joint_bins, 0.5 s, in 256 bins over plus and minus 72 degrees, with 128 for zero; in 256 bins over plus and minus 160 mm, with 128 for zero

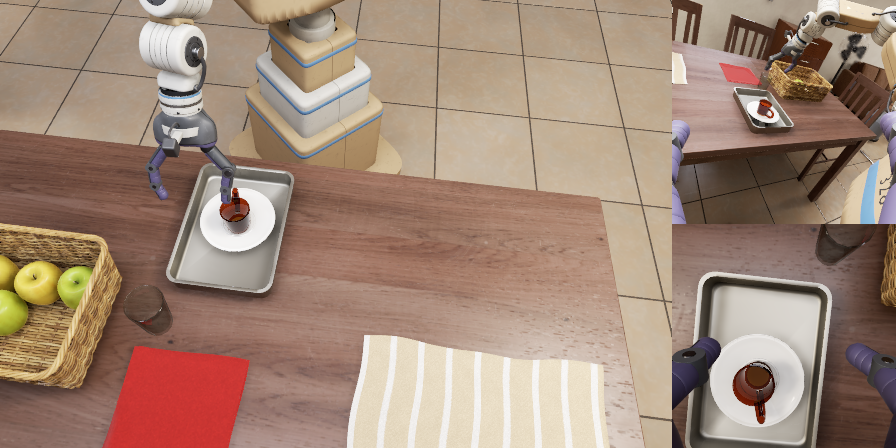R joints -29 132 19 88 -61 15 -111, 452 -564 202, 28 -26 -93, -66 -75 1, 86, tips 0 -52 146, 0 51 146. L joints 55 63 -12 138 -43 22 -139, 320 120 399, 21 -97 -12, -87 -24 43, 126, tips 0 75 146, 0 -74 147. Torso joints 394. Camera 954 -677 875, -40 33 -85, 61 79 2

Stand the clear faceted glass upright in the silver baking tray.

95 142 122 71 137 139 137 175 128 128 128 128 128 128 128 128 128 128 128 128 128 255 128 128 128 128 128 128 128
